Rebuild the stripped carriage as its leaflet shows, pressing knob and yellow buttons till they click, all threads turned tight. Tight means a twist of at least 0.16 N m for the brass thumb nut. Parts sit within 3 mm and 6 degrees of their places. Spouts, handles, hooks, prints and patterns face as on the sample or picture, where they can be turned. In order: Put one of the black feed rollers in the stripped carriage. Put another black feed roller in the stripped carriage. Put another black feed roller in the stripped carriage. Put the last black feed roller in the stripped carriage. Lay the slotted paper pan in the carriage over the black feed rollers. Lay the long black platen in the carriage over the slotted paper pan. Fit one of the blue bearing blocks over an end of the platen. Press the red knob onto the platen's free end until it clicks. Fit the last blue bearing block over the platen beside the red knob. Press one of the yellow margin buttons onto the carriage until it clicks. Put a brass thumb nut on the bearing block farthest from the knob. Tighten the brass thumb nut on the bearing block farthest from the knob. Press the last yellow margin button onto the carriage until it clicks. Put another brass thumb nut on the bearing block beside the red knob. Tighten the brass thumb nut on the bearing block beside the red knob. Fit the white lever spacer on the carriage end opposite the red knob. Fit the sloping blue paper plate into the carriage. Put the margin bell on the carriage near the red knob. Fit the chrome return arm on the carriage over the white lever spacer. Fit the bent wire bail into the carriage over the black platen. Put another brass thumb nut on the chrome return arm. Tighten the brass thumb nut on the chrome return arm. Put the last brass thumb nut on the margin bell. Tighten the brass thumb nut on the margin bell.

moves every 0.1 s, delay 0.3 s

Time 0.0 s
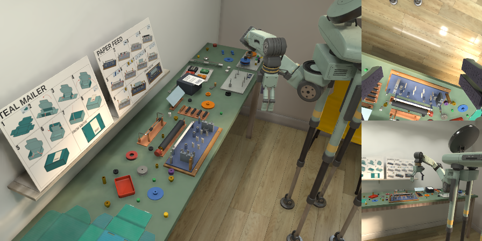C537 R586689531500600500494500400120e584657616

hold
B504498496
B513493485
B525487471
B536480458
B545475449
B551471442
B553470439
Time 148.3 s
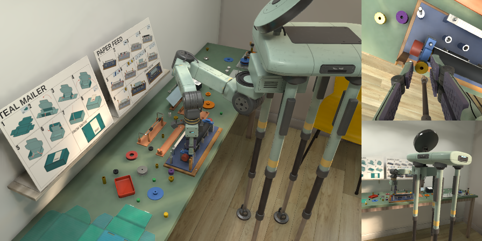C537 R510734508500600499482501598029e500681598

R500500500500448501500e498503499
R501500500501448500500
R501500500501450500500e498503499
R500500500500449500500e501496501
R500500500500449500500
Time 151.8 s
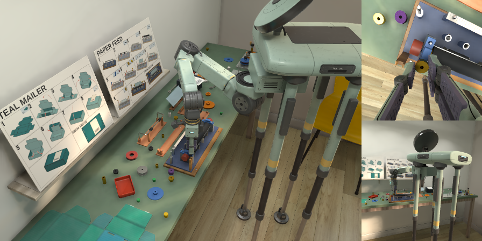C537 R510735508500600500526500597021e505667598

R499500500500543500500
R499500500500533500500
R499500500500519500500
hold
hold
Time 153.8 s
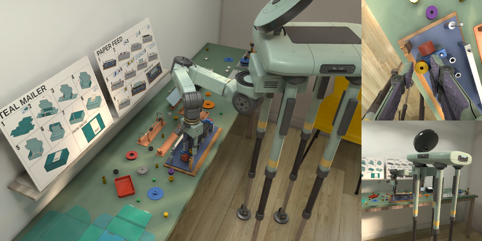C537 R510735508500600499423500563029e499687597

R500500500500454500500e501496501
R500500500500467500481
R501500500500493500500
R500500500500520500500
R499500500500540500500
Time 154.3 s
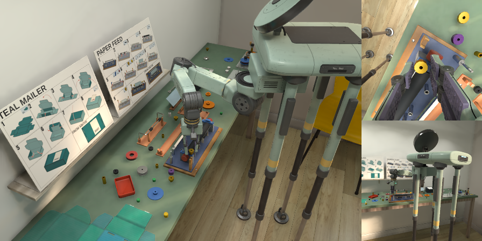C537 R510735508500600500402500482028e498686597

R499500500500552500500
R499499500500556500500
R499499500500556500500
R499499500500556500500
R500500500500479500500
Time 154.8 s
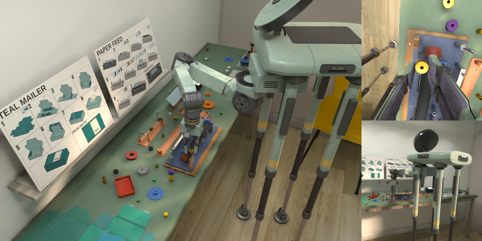C537 R510735508500600500413500549022e501678598

hold
hold
hold
hold
R500498500500507500500
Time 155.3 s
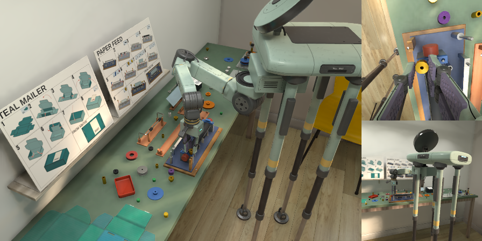C537 R510735508501600500414501551021e501678598

R500498500500514500500
R500498500500515500500
R500498500500512500500
R500498500500507500500
hold
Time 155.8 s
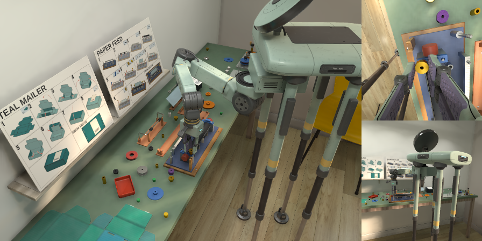C537 R510735508501600500422501563021e502676598

hold
R500498500500505500500
R500498500500509500500
R500498500500509500500
R500498500500507500500
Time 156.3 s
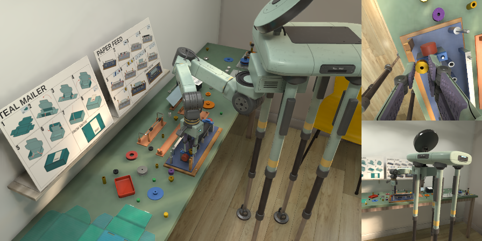C537 R510735508501600500427501568021e502675598

hold
hold
R500500500500500500500
hold
hold
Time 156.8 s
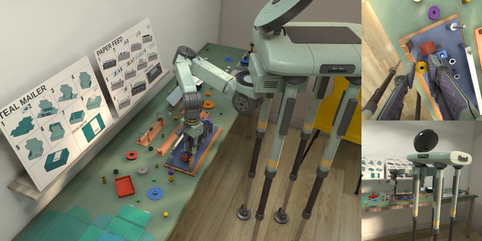C537 R510735508501600500433501575021e503673598

hold
R500500500500500500510
R500500500500500500508
hold
hold
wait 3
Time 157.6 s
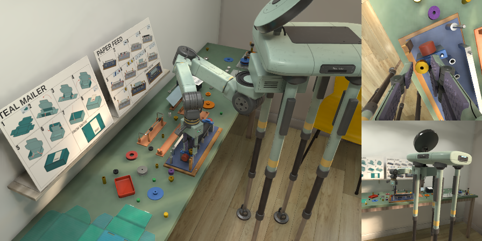C537 R510735508501600500433501575029e503673598

hold
R500497500500501500500
R500496500
R500497500500501500500
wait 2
R500492499
R498486495500500500497
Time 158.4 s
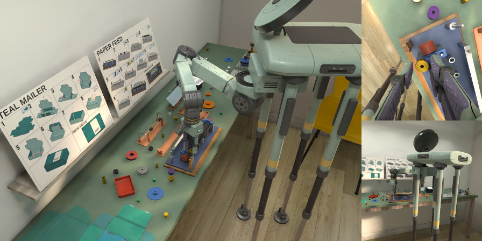C537 R510734508501600500434501575029e503673598

R492489479500498500500
R485497461500497500500
R481505449500497500500
R479511444500496501500
R478515443500496501500
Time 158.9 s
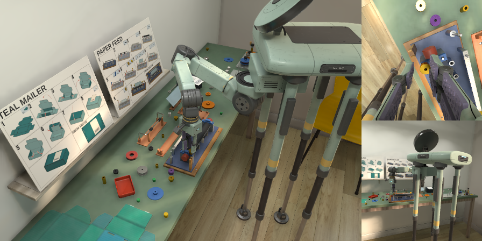C537 R507730499501600500433501574027e498670589

R478515442499496501500e481511444
R478515442499496501500e485514444
R478516442499496501500
R479516443499496501500
R480516446499497501500
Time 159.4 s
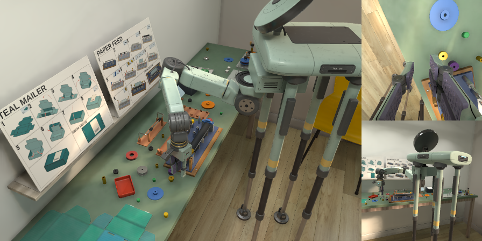C537 R495737468501600501428500569026e487673558

R483519455499497501500
R487521467
R492519482499499501500
R496516493
R499509499
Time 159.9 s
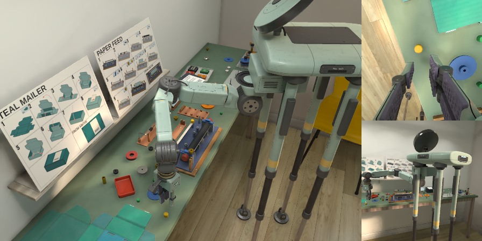C537 R486746443500600501424500565026e486680533

R500503500
hold
hold
hold
hold
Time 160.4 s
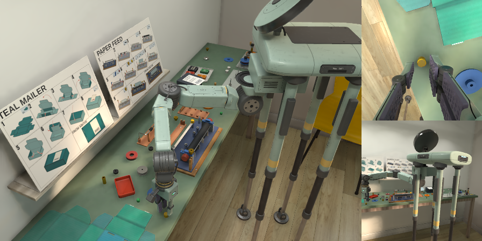C537 R485751441500600500424500565026e486683531

R500502500
hold
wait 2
R500506500
R500512499
R500514499
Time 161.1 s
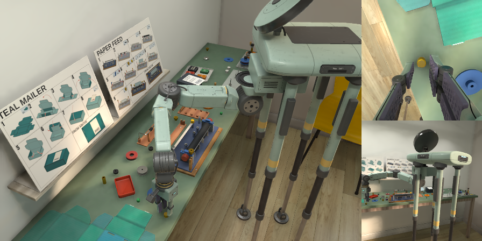C537 R485751441500600500424500565026e485683531

R500511500
R500506500499500500500
hold
hold
R500500500500500500473
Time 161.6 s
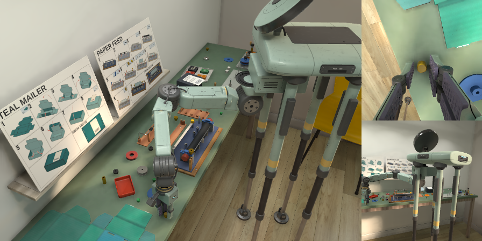C537 R485757441500600500424500565026e485686531

hold
hold
hold
hold
hold
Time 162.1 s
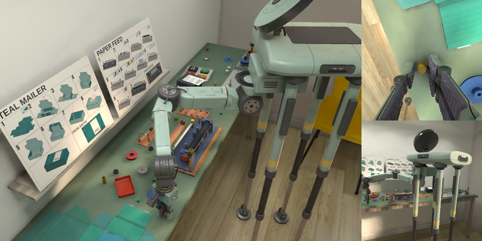C537 R485757441500600499424500565016e485686531

hold
hold
hold
hold
R500491501
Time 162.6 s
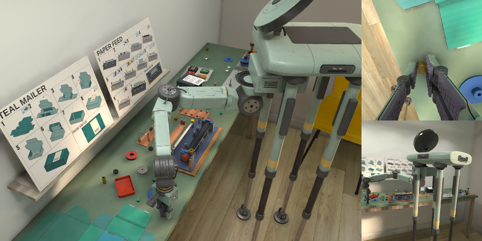C537 R485757441500600499424500565015e485686531

R500481505500499500500
R501471517500498500500
R503467532500497499500
R503466546500496499500
R504470556501495499500
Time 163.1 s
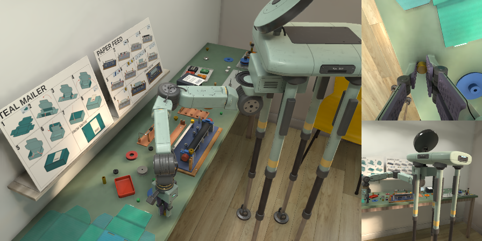C537 R485751442499600499423500564015e485682535

R505477560501494500500
R505480562501494500500e510493560
R505482563501494499500
R505484564501494499500
R505487565501494499500
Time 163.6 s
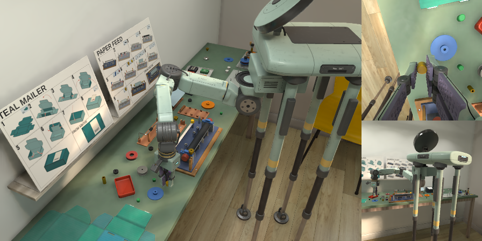C537 R487735470499600499418500557015e488673564

R505489565501494499500
R505495565501494499500
R504503562501495499500
R503515549501496500500
R503524532501497500500
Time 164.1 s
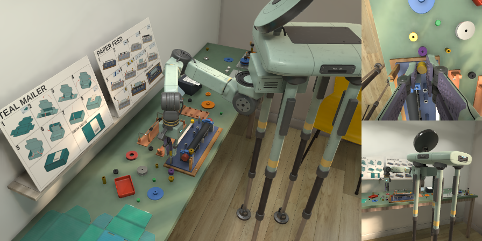C537 R489728504499600499412500547015e502674598

R502525516
R500519505e501513505
R499509501
hold
R500500500
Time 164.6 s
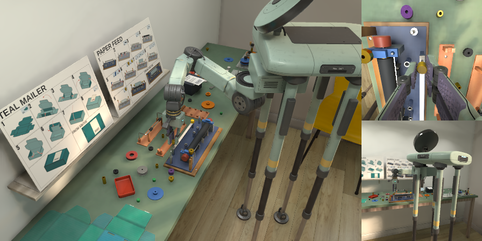C537 R491737523500600499409500542015e511682611

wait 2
R500501500
hold
R501503500
R501505500
R500506500
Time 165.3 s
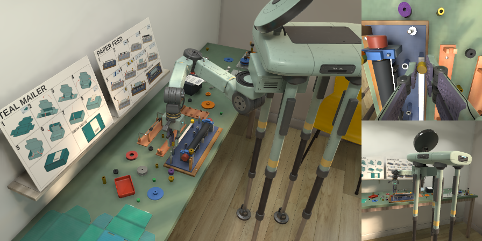C537 R491739523500600500409500543015e511683611

R500506500
R500506500
R500506500
R500505500
R500507500
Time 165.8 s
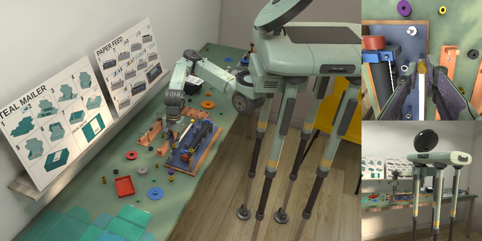C537 R491742523500600500410500543015e511684611

R500510500
R500512500
R500499500
hold
hold
hold
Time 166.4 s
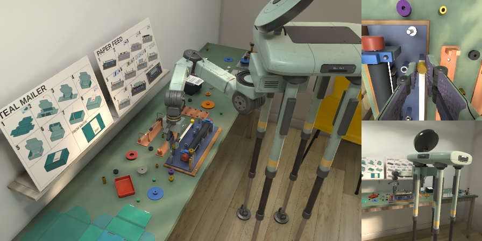C537 R491742523499600500410500543015e511684611

hold
hold
R500496500
hold
hold
R500500500
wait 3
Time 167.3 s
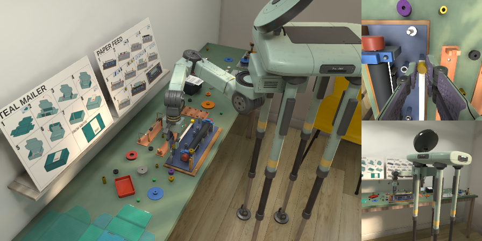C537 R491742523500600500409500542015e511684611

R500500500500500500510
R500500500500500500507
hold
hold
hold
hold
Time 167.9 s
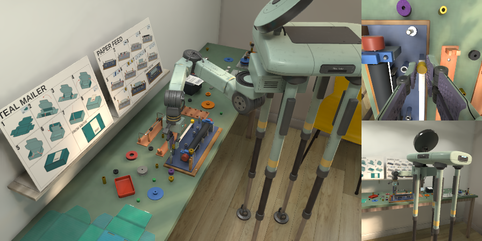C537 R491742523500600500409500543021e511684611

hold
hold
R501497500
R501495500
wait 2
R499499500
R499492500
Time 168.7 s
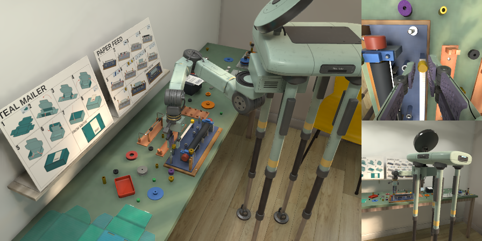C537 R491741523500600500409500543022e511683611

R500483499500499500510
R500472493500495500500
R499466483500490500500
R497474468501481500500
R497489455501473500500
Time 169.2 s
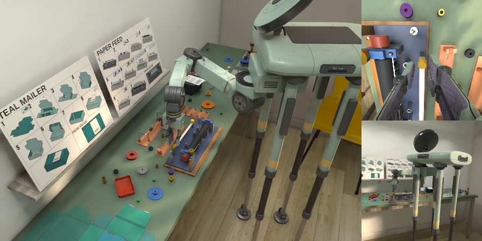C537 R491734522500600499408500540030e511680610

R496503448500469500500
R496513450500470500500
R497524452500471500500
R497533457500475500500
R498536472499483500500
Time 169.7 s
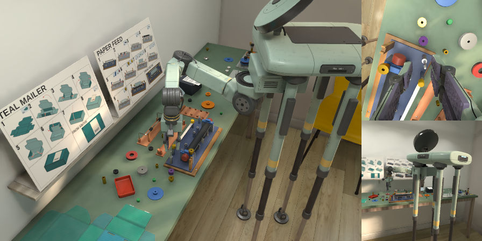C537 R489729499500600500400500493032e495678588

R499535485499491500500e492522488
R499527495499496501500e496518496
R500517499
R500508500
R500503500
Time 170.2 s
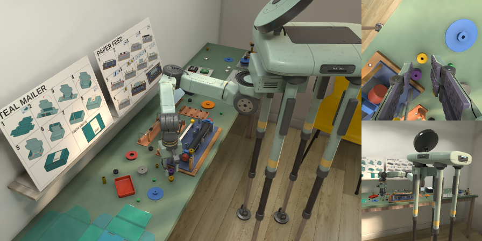C537 R489746485500600501406500466032e488688575

hold
hold
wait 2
R500501500
hold
R500501500
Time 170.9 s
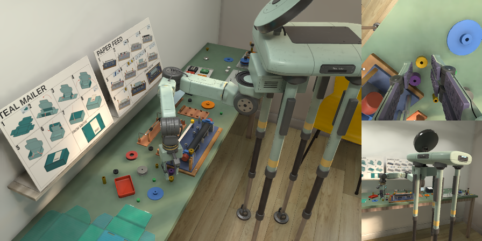C537 R489748485500600500406500466032e488689576

hold
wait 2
R500506500
R500511500
R500513500500500499500
R499511500
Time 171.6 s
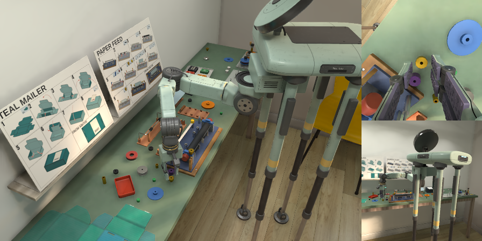C537 R489749485500600500406500466032e488689576

R499506500
R500502500
hold
R500500500500500500485
hold
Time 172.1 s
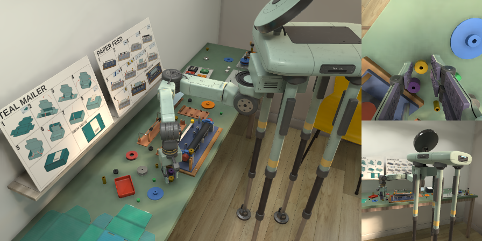C537 R488754485501600500406501466032e488692576

hold
hold
hold
hold
R500500500500500500492
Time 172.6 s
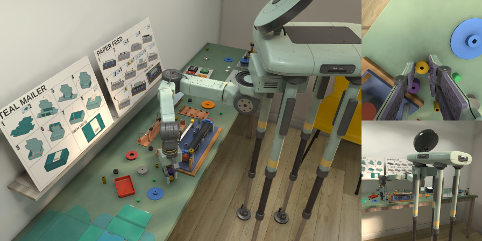C537 R488754485501600500406501466022e488692576

hold
hold
hold
hold
hold
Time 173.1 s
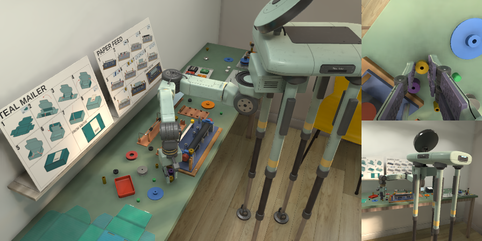C537 R488754485501600500406501466022e488692576

R502491499
R506481497
R517470492
R528463487
R538459482
R542460480
R538465482
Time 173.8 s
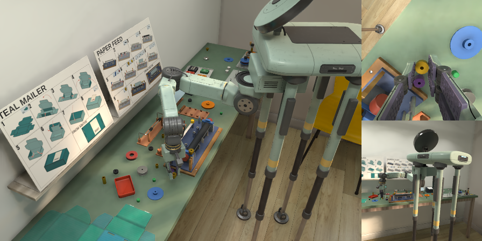C537 R495742482500600500406500466022e487685572

R532471485
R523480489
R515488493
R507494497
hold
